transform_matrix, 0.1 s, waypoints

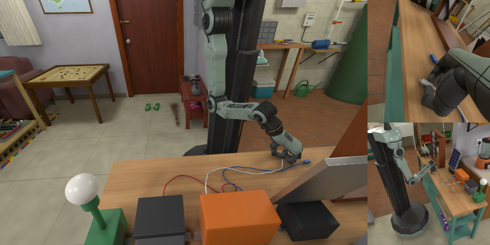R 142 477 -3, -8 -2 -100, -31 95 0, 0, tips 22 42 128, 24 69 130, 8 53 84, -13 48 75. Base. Camera 837 583 557, -57 -62 -55, -73 68 -1
matrix: -0.949 -0.305 -0.081 0.142 -0.304 0.952 -0.025 0.477 0.085 0.001 -0.996 -0.003; gripper: 0.000; thumb: 0.022 0.042 0.128; index: 0.024 0.069 0.130; middle: 0.008 0.053 0.084; ring: -0.013 0.048 0.075
base: 0.000 0.000 0.000

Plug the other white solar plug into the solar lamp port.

matrix: -0.949 -0.305 -0.081 0.142 -0.304 0.952 -0.025 0.478 0.085 0.001 -0.996 -0.003; thumb: 0.025 0.064 0.115; index: 0.029 0.047 0.117; middle: 0.008 0.053 0.079; ring: -0.013 0.049 0.071
base: 0.000 0.000 0.001
